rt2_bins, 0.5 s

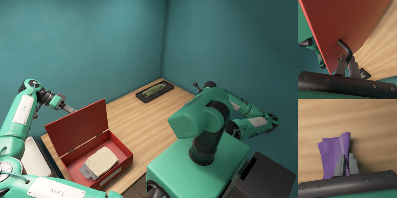R 379 -507 71, 37 2 -93, -1 -100 -3, 10. L 605 186 275, -48 -58 -66, 81 0 -58, 10. Base. Camera -63 374 841, 56 -56 -61, -69 -72 3

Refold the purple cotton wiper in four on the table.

0 129 136 138 128 128 128 239 128 128 128 128 128 128 235 128 128 128
